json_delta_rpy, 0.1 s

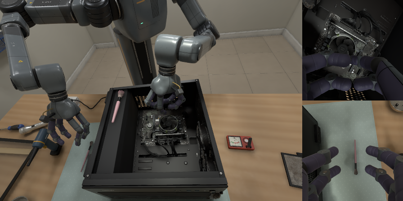R 367 -625 169, 31 -33 -89, -69 -73 3, 53, tips 22 -37 176, 22 36 176, -22 36 176, -22 -36 176. L 523 -258 167, 11 -27 -96, -18 -95 25, 0, tips 2 0 175, 22 -12 134, -22 -11 134, -22 12 134. Camera 836 -461 681, -59 29 -75, 59 79 -16

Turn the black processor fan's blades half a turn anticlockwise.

{"left": {"index": {"index_x": 0.0, "index_y": 0.3, "index_z": -2.6}, "middle": {"middle_x": 0.0, "middle_y": -0.6, "middle_z": -2.2}}}
